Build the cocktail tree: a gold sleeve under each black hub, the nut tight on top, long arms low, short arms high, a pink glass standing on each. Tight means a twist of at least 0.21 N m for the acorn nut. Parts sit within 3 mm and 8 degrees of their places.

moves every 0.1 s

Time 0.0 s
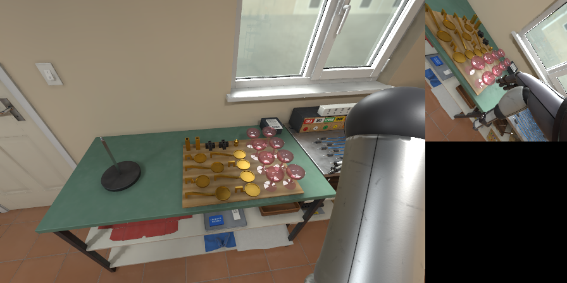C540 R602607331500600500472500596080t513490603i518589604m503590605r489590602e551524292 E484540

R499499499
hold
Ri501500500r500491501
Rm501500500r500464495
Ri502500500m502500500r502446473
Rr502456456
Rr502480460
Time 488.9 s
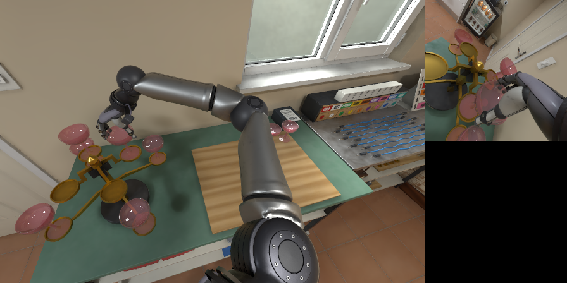C546 R424587345498600501400498500074t513494604i518580606m504580605r489578602e519557332 E450546

Rt500506501i500497500m500497500r500498500
Rt500499500i500499500m500499500r500500501
Rt500499500i500502500m500502500r500502500
Rt500498500i500501501m500503500r500503500
Rt500498500i500504500m500504500r500504500
Rt500495497i500508497m500510498r500510499
Rt499487493i500513493m500513496r500515496
Rt500492495i500511494r500513496
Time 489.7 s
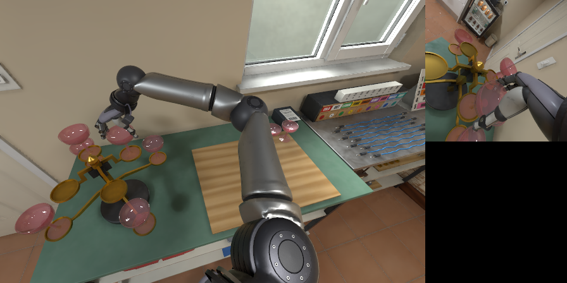C546 R424587345498600501400498500080t512486601i518590604m503591604r489589602e519557332 E450546

Rt500496498i500506496r500508497
Rt502501500m500502499
Rt501501501
Rt501500500
Rt501500500
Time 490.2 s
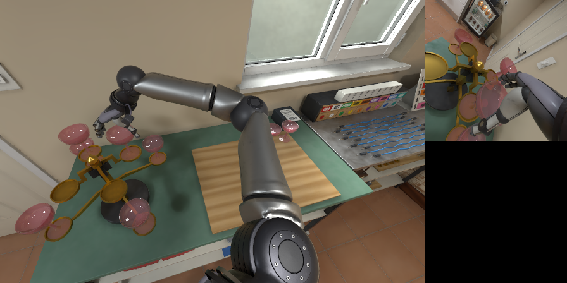C546 R424587345498600501400498500080t513482599i518596600m503596601r489597599e519557332 E450546

Rt499500500
hold
hold
R500489498
R501479499e498496499
R506475505500502500500
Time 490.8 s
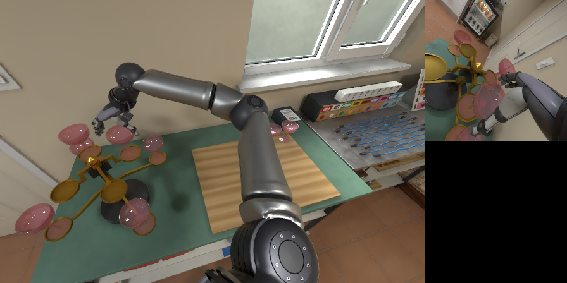C546 R424584345498600501400498500080t513483600i518596600m503596601r489597599e519556332 E450546

R514479514500506500500
R527486528500511500500
R539493540500515500500
R549500546500518500500
R554505547500519500500e537511497
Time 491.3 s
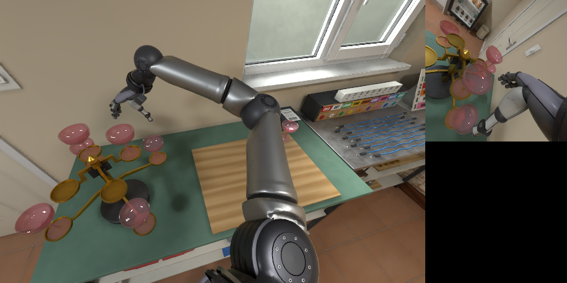C546 R436578358498600501401498516080t513483600i518596600m503596601r489597599e527556331 E450546

R556510545500519500500e536513496
R558512544500519499500e535514494
R559515542500520499500
R560517539500520499500
R561519536500519500500
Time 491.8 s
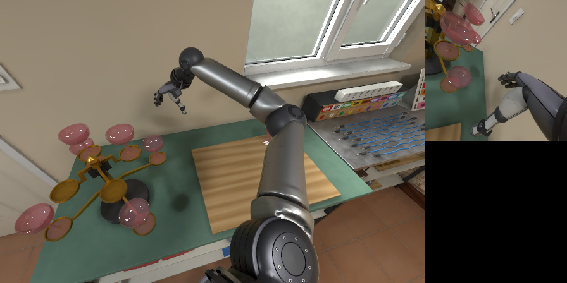C546 R462584378499600501411499545080t512483600i518596600m503596601r489597599e543561328 E450546

R562520534500519500500
R563521532500520500500
R564523531500520499500
R564524529500520499500
R565524527500520499500
